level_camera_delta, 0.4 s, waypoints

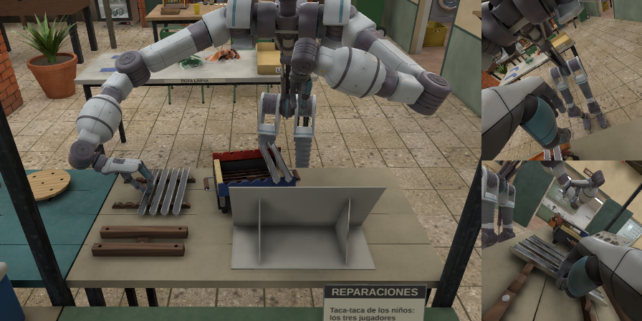R -375 864 1239, 40 92 -1, 92 -40 -2, 0, tips 22 54 151, 29 72 154, 6 73 154. L 206 605 1374, 2 100 0, 12 -1 -99, 35, tips 21 -30 153, 30 -86 155, 5 -86 155. Base. Camera 892, -1 52 86, 100 2 0

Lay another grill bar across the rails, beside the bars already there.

R500488500500500500500t501511496i500490496m500496499 L500500500500500500499t500501500i500500500m500500500 B500500500
